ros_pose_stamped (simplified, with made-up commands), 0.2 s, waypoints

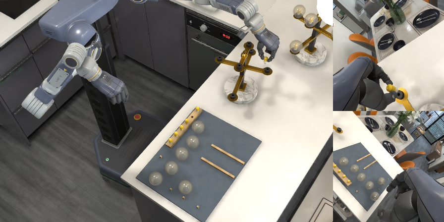R 344 -372 411, 0 0 -100, 99 15 0, 24, tips 15 20 125, 15 74 126, 6 44 75, -10 40 66, -21 40 59. L 725 160 285, 0 0 -100, -100 5 0, 4, tips 15 -33 124, 16 -59 125, 7 -45 63, -10 -43 56, -22 -42 51. Base. Camera 1045 -1074 1614, -34 49 -80, 87 48 -8
right_pose: {position: {x: 0.3436, y: -0.3719, z: 0.4112}, orientation: {x: -0.652, y: -0.758, z: 0.002, w: 0.000}}
right_gripper: {position: 0.0238}
right_thumb: {thumb_x: 0.0151, thumb_y: 0.0199, thumb_z: 0.1246}
right_index: {index_x: 0.0153, index_y: 0.0740, index_z: 0.1256}
right_middle: {middle_x: 0.0064, middle_y: 0.0436, middle_z: 0.0745}
right_ring: {ring_x: -0.0098, ring_y: 0.0403, ring_z: 0.0659}
right_little: {little_x: -0.0210, little_y: 0.0395, little_z: 0.0591}
left_pose: {position: {x: 0.7254, y: 0.1598, z: 0.2851}, orientation: {x: 0.688, y: -0.726, z: -0.001, w: 0.001}}
left_gripper: {position: 0.0036}
left_thumb: {thumb_x: 0.0150, thumb_y: -0.0332, thumb_z: 0.1237}
left_index: {index_x: 0.0158, index_y: -0.0586, index_z: 0.1250}
left_middle: {middle_x: 0.0067, middle_y: -0.0448, middle_z: 0.0625}
left_ring: {ring_x: -0.0102, ring_y: -0.0427, ring_z: 0.0560}
left_little: {little_x: -0.0219, little_y: -0.0417, little_z: 0.0511}
base: {forward: 0.0000, left: 0.0000, turn_left: 0.000}

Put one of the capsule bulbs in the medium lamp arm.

right_pose: {position: {x: 0.3439, y: -0.3732, z: 0.4110}, orientation: {x: -0.654, y: -0.756, z: -0.003, w: 0.002}}
right_thumb: {thumb_x: 0.0158, thumb_y: 0.0205, thumb_z: 0.1244}
right_index: {index_x: 0.0144, index_y: 0.0740, index_z: 0.1255}
right_middle: {middle_x: 0.0063, middle_y: 0.0436, middle_z: 0.0743}
right_ring: {ring_x: -0.0099, ring_y: 0.0397, ring_z: 0.0658}
right_little: {little_x: -0.0215, little_y: 0.0395, little_z: 0.0592}
left_pose: {position: {x: 0.7477, y: 0.1814, z: 0.2731}, orientation: {x: 0.688, y: -0.726, z: 0.001, w: -0.003}}
left_gripper: {position: 0.0000}
left_thumb: {thumb_x: 0.0161, thumb_y: -0.0456, thumb_z: 0.1193}
left_index: {index_x: 0.0178, index_y: -0.0465, index_z: 0.1208}
left_middle: {middle_x: 0.0067, middle_y: -0.0448, middle_z: 0.0624}
left_ring: {ring_x: -0.0106, ring_y: -0.0422, ring_z: 0.0564}
left_little: {little_x: -0.0211, little_y: -0.0409, little_z: 0.0509}
base: {forward: -0.0001, left: 0.0000, turn_left: 0.001}
